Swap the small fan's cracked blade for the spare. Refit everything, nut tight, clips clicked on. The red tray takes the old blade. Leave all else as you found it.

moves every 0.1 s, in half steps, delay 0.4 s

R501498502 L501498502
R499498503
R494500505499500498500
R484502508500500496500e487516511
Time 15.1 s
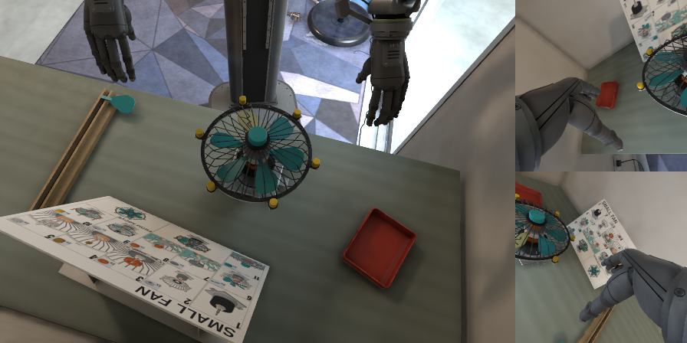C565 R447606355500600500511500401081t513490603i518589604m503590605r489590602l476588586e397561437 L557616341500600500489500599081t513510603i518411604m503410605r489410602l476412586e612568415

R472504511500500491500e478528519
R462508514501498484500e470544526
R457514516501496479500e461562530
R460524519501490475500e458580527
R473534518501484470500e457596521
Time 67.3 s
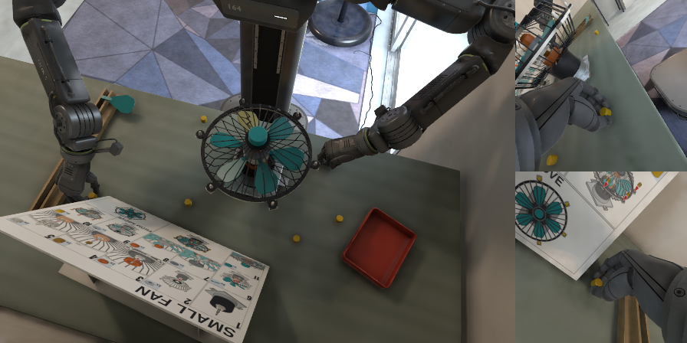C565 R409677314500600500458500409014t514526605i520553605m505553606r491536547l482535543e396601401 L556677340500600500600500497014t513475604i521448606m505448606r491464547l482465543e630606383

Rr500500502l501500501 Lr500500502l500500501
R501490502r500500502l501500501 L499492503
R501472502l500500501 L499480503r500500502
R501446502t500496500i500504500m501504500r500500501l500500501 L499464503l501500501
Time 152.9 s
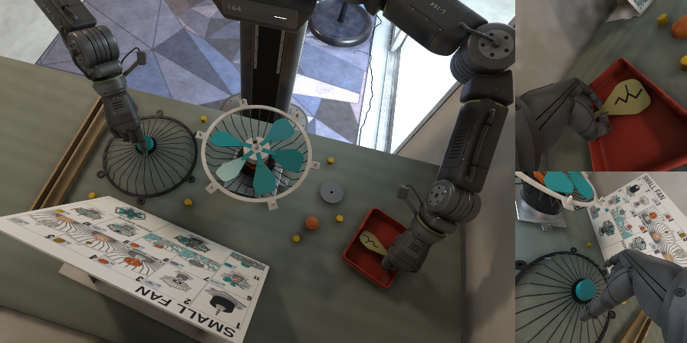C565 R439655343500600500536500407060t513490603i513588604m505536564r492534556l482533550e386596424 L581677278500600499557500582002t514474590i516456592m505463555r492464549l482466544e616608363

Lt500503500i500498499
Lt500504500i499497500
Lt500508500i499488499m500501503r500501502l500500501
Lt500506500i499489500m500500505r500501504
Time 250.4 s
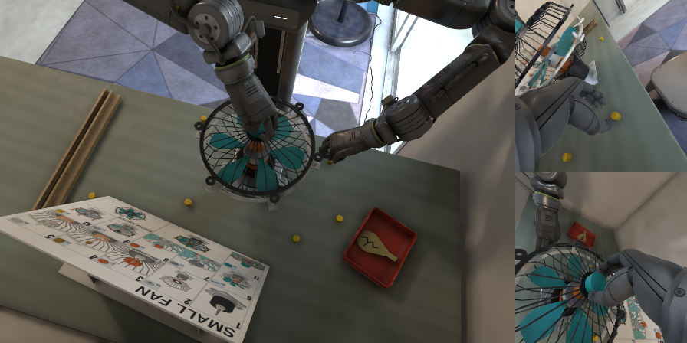C565 R506625331500600500562500422028t513518604i520559605m506559605r491536547l482535543e426569385 L556668340500600500600500497028t512481604i520440605m505440605r492466555l482467550e631603385

R498512501
R498512501
R499512503
R499512503
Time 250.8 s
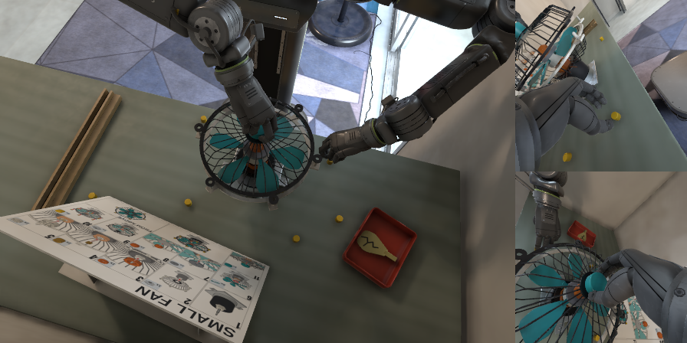C565 R506627330500600500562500421028t513518604i520559605m506559605r491536547l482535543e426569384 L556668340500600500600500497028t512481604i520440605m505440605r492466555l482467550e631603385

R499512503
R499512503
R497512504
R497512504
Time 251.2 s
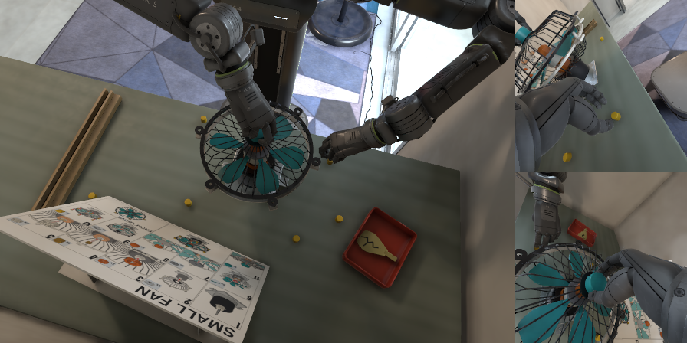C565 R506629330500600500561500421028t513518604i520559605m506559605r491536547l482535543e426569384 L556668340500600500600500497028t512481604i520440605m505440605r492466555l482467550e631603385

R499510503
hold
Rt505536484
hold
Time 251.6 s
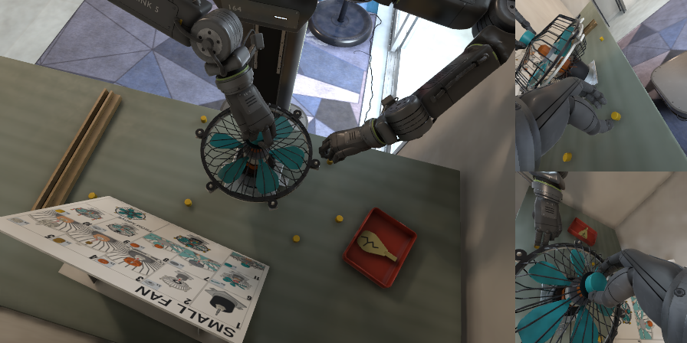C565 R506631330500600500561500421028t513518604i520559605m506559605r491536547l482535543e426570383 L556668340500600500600500497028t512481604i520440605m505440605r492466555l482467550e631603385

hold
Rt503520495i499489498m499490497
Rt499500500i500499500m500499500
Rt500499500i500501500m500501500
Rt500499500i499502500m500502500
R497500504t500499500i500502500m500502500
Rt500498500i500503500m500503500
Rt500492499i500508500m500509500r500500501l500500501
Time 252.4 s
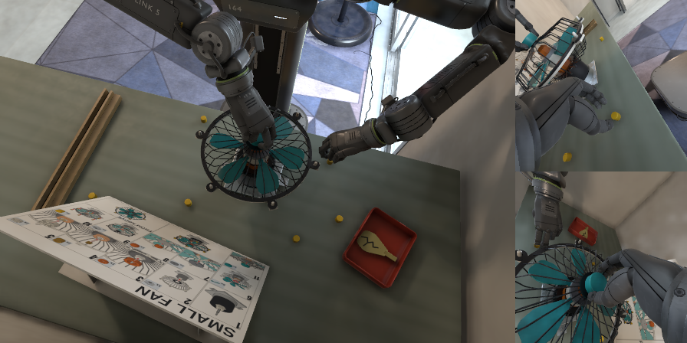C565 R506632330500600500561500421032t513516605i520560606m506560605r491536547l482535543e426571383 L556668340500600500600500497028t512481604i520440605m505440605r492466555l482467550e631603385

Rt500490500i500512500m500512500r500497503l500499505
Rt500492500i500508500m500508500r500498505
Rt500496500r500499503l500499502
Rt500499500r500500502l500500501
Rr500500502l500500501
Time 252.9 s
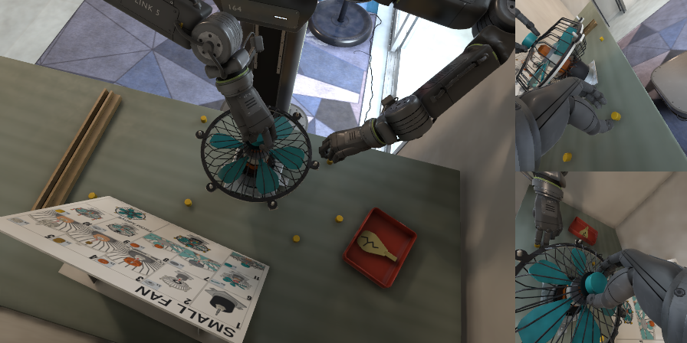C565 R506632330500600500561500421047t513509604i520569606m506569605r491535549l482534544e426571383 L556668340500600500600500497028t512481604i520440605m505440605r492466555l482467550e631603385

R499490503
R497474504t500501500r500500502l501500501
R482460500500504500500t500506500i500495500m500494500r500500502l501499502
R454452496500514500500t500512500i500490500m500489500r500500502e475478527
R418462491500526500500t500512500i500489500m500488500e458480538
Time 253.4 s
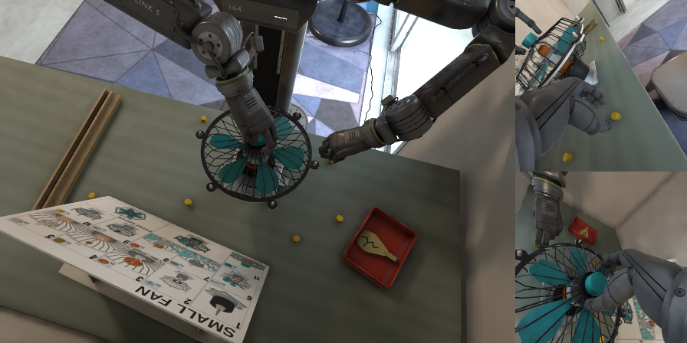C565 R506632330500600500561500421054t512505604i520572606m506573605r491534553l481534548e426571383 L556668340500600500600500497028t512481604i520440605m505440605r492466555l482467550e631603385

R391478486500536500500t500505500i499498500m500498500e447486546
R374494483500540500500t501517497i499492499m499492498r500500498l500501498e439498547
R366502480500542500500t500502500i500497500m500498500r500500501l500501500e440504547
R364506481500542500500t501509498i500492498m500493498r500500499l500500499e443508548
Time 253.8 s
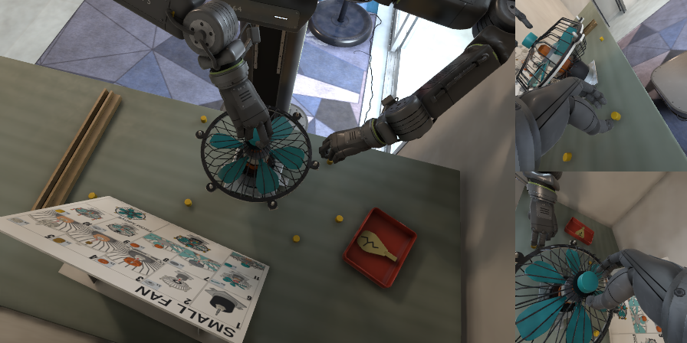C565 R500625329500600500556500417036t512515605i520564606m506563605r491534555l482533550e423568387 L556668340500600500600500497028t512481604i520440605m505440605r492466555l482467550e631603385

R364506481500544500500t500494501i500501500m500501501r500500501l500500501
R364506481499544503500
R364506481499544503500m500503501
R363506479501544502500e462514536
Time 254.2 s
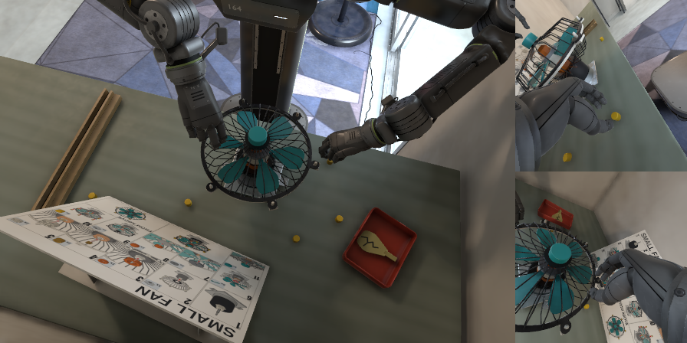C565 R479625326501600500536500407023t513523604i520558605m505558605r491534555l482533549e412568395 L556668340500600500600500497028t512481604i520440605m505440605r492466555l482467550e631603385

R363506479500544500500e466512534
R363506479500544500500e472512529
R364506481498544501500e475514526
R364506481499544503500e479516521
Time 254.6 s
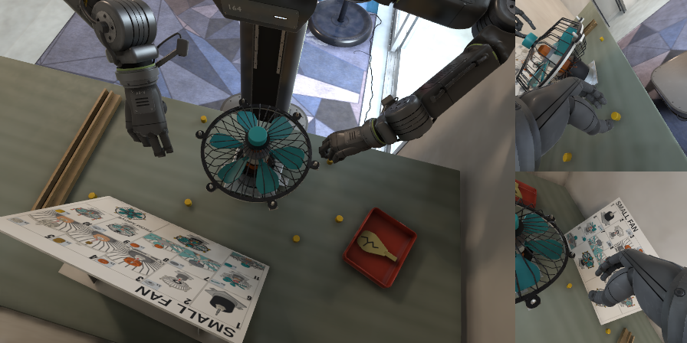C565 R457626322500600500511500401028t513519604i520560605m505560605r491534555l482533550e404571402 L556668340500600500600500497028t512481604i520440605m505440605r492466555l482467550e631603385

R364506481499544503500e483516515
R369516481501542502500e482528509
R378530481500540500500e482540500
R402558485500532500500
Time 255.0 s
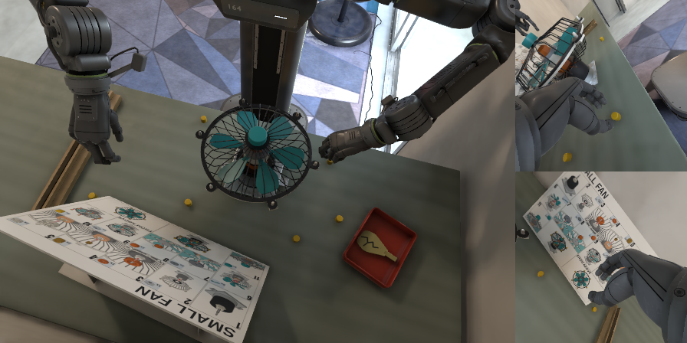C565 R437627319501600500489500401029t513519604i520560605m505560605r491534555l482533550e401572406 L556668340500600500600500497028t512481604i520440605m505440605r492466555l482467550e631603385

R438590490498520501500
R469616495499510503500
R487630500e492564479
R492628502500504500500e496564478
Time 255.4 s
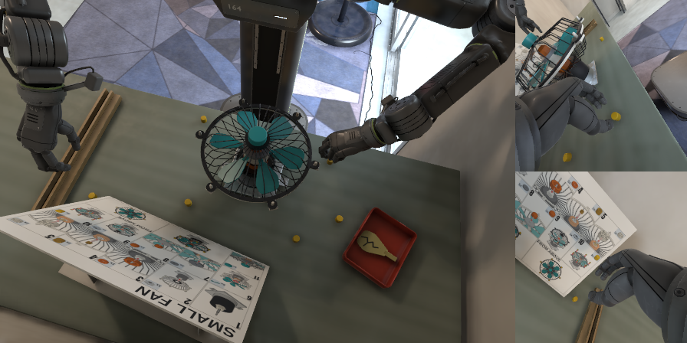C565 R416631315501600500466500406029t513519604i520560605m505560605r491534555l482533550e397576408 L556668340500600500600500497028t512481604i520440605m505440605r492466555l482467550e631603385

R492620502
R494600501
R496576502498502501500
R497548504
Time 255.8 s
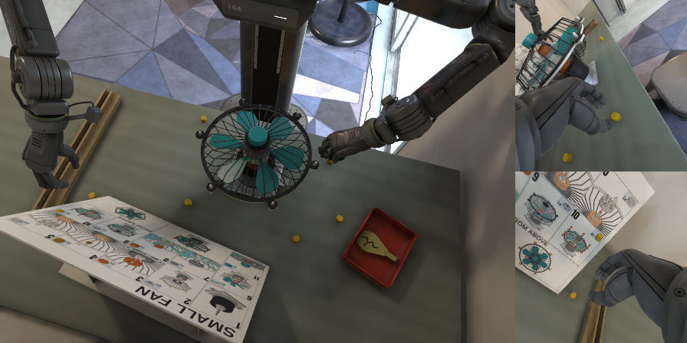C565 R410652314500600500460500408029t513519604i520560605m505560605r491534555l482533550e395588405 L556668340500600500600500497028t512481604i520440605m505440605r492466555l482467550e631603385

R499524503
hold
hold
hold
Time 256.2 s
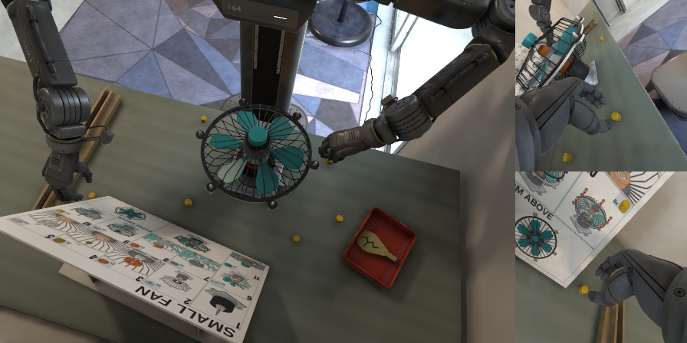C565 R409667314500600500458500409029t513519604i520560605m505560605r491534555l482533550e395595403 L556668340501600500600500497028t512481604i520440605m505440605r492466555l482467550e631603385

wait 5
R501500502
hold
hold
R500512500 L498512501
R500524500e504506494 L496526502e495508489
R500536500e506518488 L496538502
R500538500e506520488 L497540504
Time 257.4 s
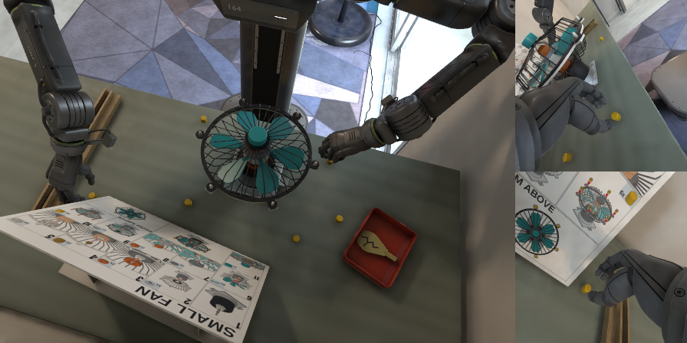C565 R409668314500600500458500409029t513519604i520560605m505560605r491534555l482533550e395596403 L556668340500600500600500497028t512481604i520440605m505440605r492466555l482467550e631603385

R501536502e506520488 L499536503
R499530503 L499532503
R499520503 L501520502
hold
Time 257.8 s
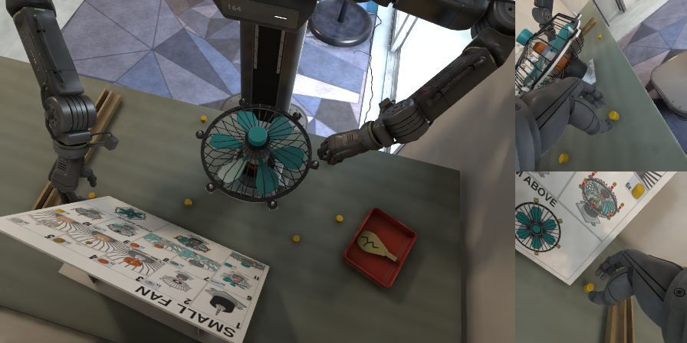C565 R409672314500600500458500409029t513519604i520560605m505560605r491534555l482533550e396598401 L555672340501600500600499497028t512481604i520440605m505440605r492466555l482467550e630604383

hold
Rt500503500i500498500m500497500 Lt500497500i500503500m500503500
Rt500505500i500495500m500495500 Lt500495500i500505500m500505500
Rt500505500m500495500 Lt500495500i500505500m500505500
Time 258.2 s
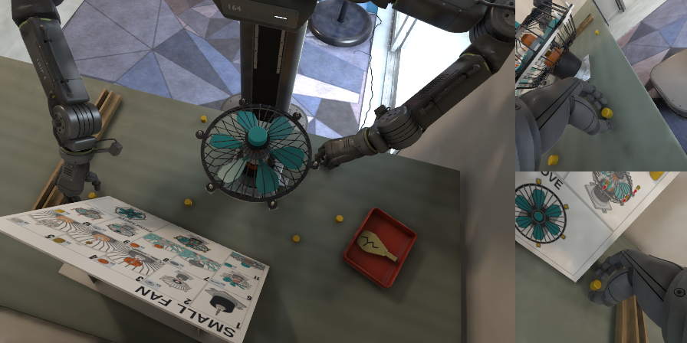C565 R409677314500600500458500409029t513519604i520560605m505560605r491534555l482533550e396600400 L555677340500600500600500497028t512481604i520440605m505440605r492466555l482467550e630605382

Rt500504500i500495500m500495500 Lt500495500i500505500m500505500
Rt500504500i500495500m500495500 Lt500496500i500505500m500505500
Ri500495500m500495500 Lt500496500i500505500m500505500
Rt500504500i500495500m500495500 Lt500496500i500505500m500505500
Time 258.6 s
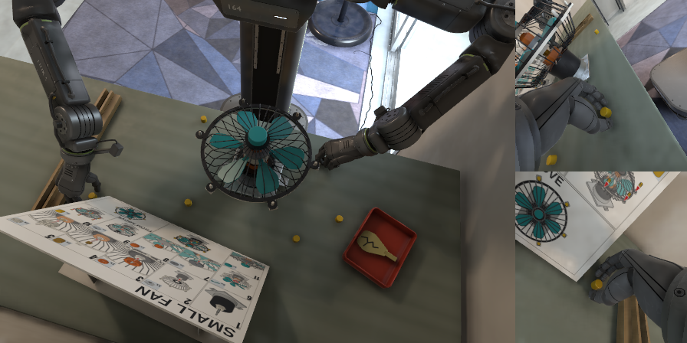C565 R409677314500600500458500409021t513522604i520556605m505556605r491534555l482533550e396600400 L555677340500600500600500497020t512477604i520444605m505444605r492466555l482467550e630605382

Rt500504500i500495500m500495500 Lt500496500i500506500m500505500
Rt499500500i500495500m500499500 Lt500501500i500501500m500506500
Rt500501500i500497500m500499500 Lt501495499i499503499m500502499
Rt500508498i500498499m500496498 Lt501488496i499505498m500503497r500500498l500500498
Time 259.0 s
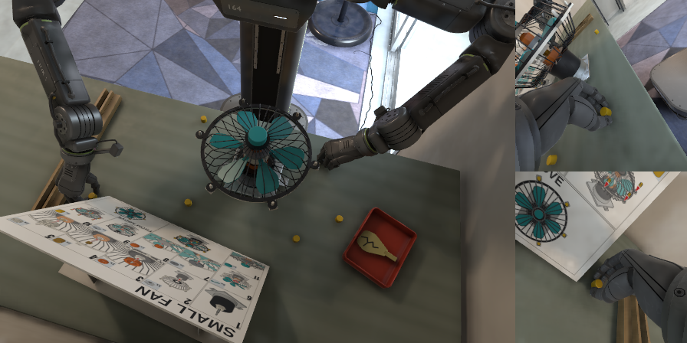C565 R409677314500600500458500409012t513526605i520550605m505551606r491534555l482533550e396600400 L555677340500600500600500497011t512473605i520449606m505450606r492466555l482467550e630605382

Rt501515496i499496498m500493497r500500498l501500498 Lt502485495m500503497l501500498
Lt501487496r500500497
Ri499494498m499493497r500500497 Li499507498m499506498l501500498
Rl501500498 Lr499500498
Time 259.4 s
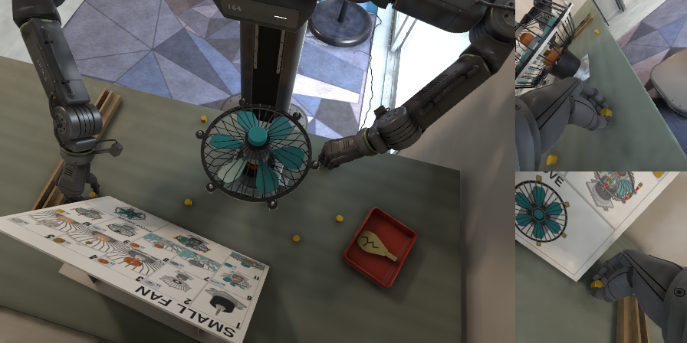C565 R409677314500600500458500409011t513525605i520548606m505550606r491534555l482533550e396600400 L555677340500600500600500497010t512474605i520451606m505452606r492466555l482467550e630605382

Rt502513496i499493498r500500498 Lr499500498l500500498
Rm500493497r500500498l500500498
Rr500500498l500500498 Lr500500498l500500498
Rr500500498
